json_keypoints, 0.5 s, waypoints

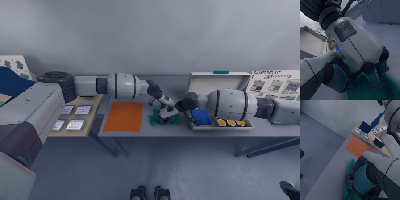R 476 -106 21, 0 1 -100, 8 100 1, 0, tips 19 49 153, 30 65 154, 5 64 154. L 565 -124 21, 1 0 -100, 8 100 1, 0, tips 22 -49 154, 32 -64 155, 5 -59 154. Base. Head 0 50. Camera 135 0 670, 64 0 -77, 0 -100 0
{"right": {"points": [475.6, -106.9, 140.5, 475.1, -116.0, 20.4, 476.7, -96.1, 20.6], "thumb": [19.4, 49.3, 152.9], "index": [29.6, 65.5, 154.4], "middle": [4.9, 64.2, 153.7]}, "left": {"points": [563.4, -124.2, 140.9, 565.8, -113.8, 21.0, 564.3, -133.7, 20.9], "thumb": [21.9, -49.1, 154.0], "index": [32.1, -64.1, 155.2], "middle": [4.7, -58.9, 154.0]}, "base": [0.0, 0.0, 0.000], "head": [0.000, 0.873]}

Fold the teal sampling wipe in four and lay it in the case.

{"right": {"points": [476.3, -106.9, 140.5, 475.7, -116.1, 20.5, 477.3, -96.1, 20.6], "thumb": [24.6, 78.0, 140.7], "index": [29.1, 46.8, 145.8], "middle": [6.1, 56.2, 149.6]}, "left": {"points": [564.7, -124.1, 140.9, 566.9, -113.8, 20.9, 565.4, -133.8, 20.9], "thumb": [24.7, -81.7, 139.6], "index": [28.3, -43.0, 145.3], "middle": [6.6, -50.9, 149.7]}, "base": [0.1, 0.2, 0.000], "head": [-0.002, 0.873]}
